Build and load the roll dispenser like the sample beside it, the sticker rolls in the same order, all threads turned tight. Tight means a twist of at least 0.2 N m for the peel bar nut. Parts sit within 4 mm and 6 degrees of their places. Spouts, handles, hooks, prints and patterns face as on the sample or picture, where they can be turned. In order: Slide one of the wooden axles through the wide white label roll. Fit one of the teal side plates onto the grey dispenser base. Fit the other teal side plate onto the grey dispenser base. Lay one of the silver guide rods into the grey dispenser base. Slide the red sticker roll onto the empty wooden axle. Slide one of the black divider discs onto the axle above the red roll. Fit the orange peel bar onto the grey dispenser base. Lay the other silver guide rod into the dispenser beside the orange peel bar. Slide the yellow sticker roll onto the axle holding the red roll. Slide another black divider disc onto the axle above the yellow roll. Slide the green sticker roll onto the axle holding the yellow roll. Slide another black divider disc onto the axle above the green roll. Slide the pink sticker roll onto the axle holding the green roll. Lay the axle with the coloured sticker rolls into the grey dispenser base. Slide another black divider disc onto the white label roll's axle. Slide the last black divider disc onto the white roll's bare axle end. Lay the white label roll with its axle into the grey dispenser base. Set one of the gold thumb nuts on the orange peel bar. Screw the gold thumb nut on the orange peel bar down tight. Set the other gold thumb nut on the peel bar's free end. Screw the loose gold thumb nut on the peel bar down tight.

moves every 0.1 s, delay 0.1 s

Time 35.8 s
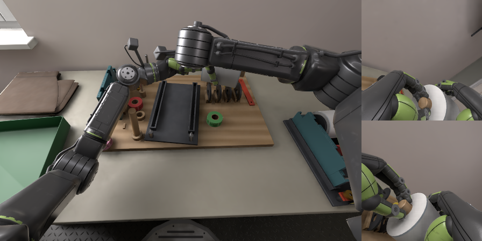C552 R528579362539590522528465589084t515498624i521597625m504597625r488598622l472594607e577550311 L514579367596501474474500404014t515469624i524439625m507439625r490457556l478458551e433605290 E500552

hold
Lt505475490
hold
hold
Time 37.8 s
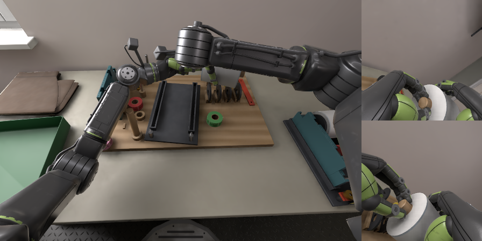C552 R528579362538590522528465589084t516498624i521597625m504597625r488598622l472594607e577550311 L514579367596501474474500404014t516469624i524439625m507439625r490457556l478458551e433605290 E500552

hold
hold
hold
hold
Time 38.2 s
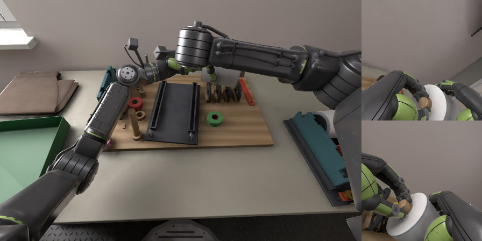C552 R528579362539590522528465589084t516498624i521597625m504597625r488598622l472594607e577550311 L514579367596501474474500404014t516469624i524439625m507439625r490457556l478458551e433605290 E500552

Lt503480493i497514495m499510496
Lt501492498i499505498m500504498
Re500496500 Lt500501500i500499500m500499500
Lt500503500i500497500m500497500
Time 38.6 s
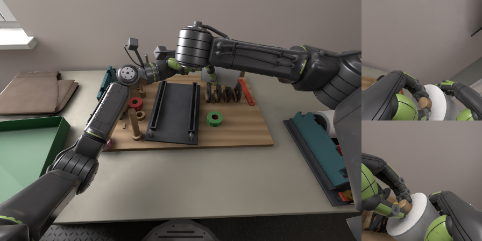C552 R528579362539590522528465589084t516498624i521597625m504597625r488598622l472594607e577550311 L514579367596501474474500404015t516469624i524439625m506439625r490457556l478458551e433605290 E500552

Lt500505500i500495500m500495500
Lt500512500i500488500m500487500r500501504l500501501
Lt500514500i500489500m500487500l501502505
Lt500513500i500493500m500492500r500503504l500502504
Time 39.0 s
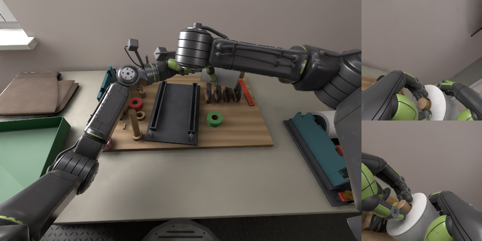C552 R528579362538590522528465589084t516498624i521597625m504597625r488598622l472594607e577550311 L514580367596501474474500404026t515474624i524432625m506433625r490458557l478458551e433605290 E500552

Lm500499500r500501505l501502504
Lr500501505l501502503
hold
Rt499534498r500496500 Lt499500500l500500502
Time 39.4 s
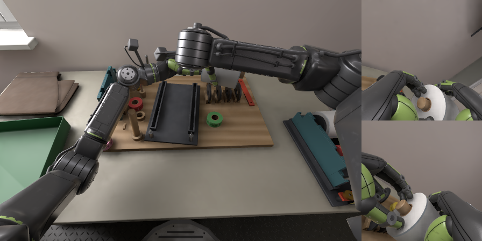C552 R528579362539590522528465589084t516498624i521597625m504597625r488598622l472594607e577550311 L514580367596501473473500404045t515486624i524425625m506425625r490460563l479462557e433606290 E500552

L499499499t499499500r500500501
L491499501t499498501r500500501
L481498504t500497501l500499501
Ri500485502r501495501 L468497504502500503500t500496500
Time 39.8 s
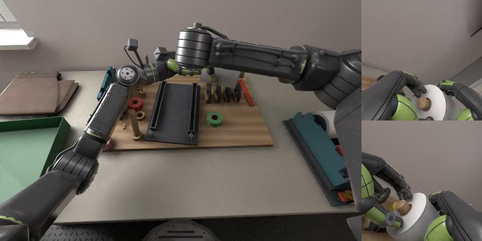C552 R528579362539590522528465589084t516499624i521597625m504597625r488598622l472594607e577550311 L513580367596501473473500404045t515485624i524425625m506426625r490460565l479462559e433605290 E500552

R500498498 L458497502504501506500
R505501497499501500500e505494498 L452497495507502509500
R512506495497502500500e509490497 L453498488509503513500t500499500e465490497
R522513491495504501500e517488494 L454498485510504515500e464485494
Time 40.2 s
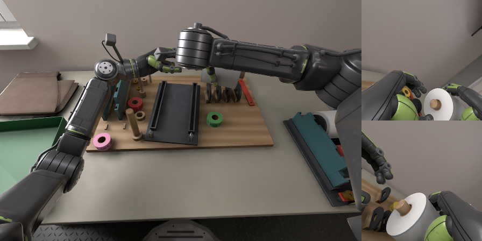C552 R529579362539590522529466590084t516498624i521597625m504597625r488598622l472594607e578548310 L496578368596510473472503404041t515481624i524425625m506426625r490460566l478461559e423602289 E500552

R531519489494506503500e524483490 L454495485511504515500
R537526487492507503500e526486488 L454500485511504515500
R538525487492507503500e526490487 L455498485511504514500
R539526487491507503500e527499486 L455497485510504514500
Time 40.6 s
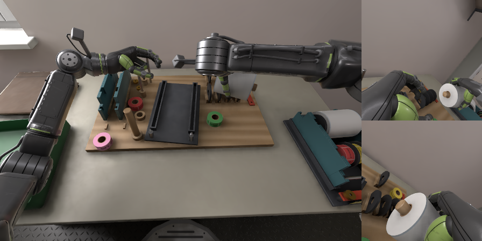C552 R543591357537593508538477590084t516499624i521598625m504597625r488598622l472594607e591542305 L473580361588539472465512407040t515481624i524425625m506426625r490460566l478461559e404596285 E500552

R539527487491507503500 L455498485510504515500
R539527487491507503500 L455498485510504515500
R538526487492507503500 L455498485511504515500
R536525488493507502500 L455499484511504515500
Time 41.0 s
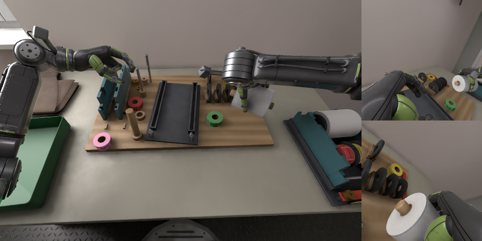C552 R560603351532594492548491587084t516499624i521598625m504598625r488598622l472594607e603547298 L453580355575561475457517411040t515481624i524425625m506426625r490460566l478461559e393589279 E500552

R531525489493505502500e518509486 L455499484510503515500
R520523492495503501500e509508493 L455499484510503515500
R508520496e502508499 L456499485510504514500
R501515499 L464499487508504511500
